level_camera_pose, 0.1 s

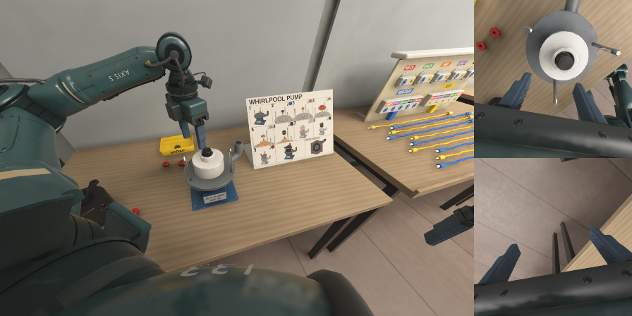R 414 302 93, 0 100 0, -88 0 48, 110. L -123 257 375, 0 100 0, 72 0 -69, 66. Base. Head 29 41. Camera 507, 0 66 75, 100 0 0
R603575273500600500412500548110 L469564344500600500572500431066 B500500500 E500500

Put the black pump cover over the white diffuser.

L455562340499600500573501431066
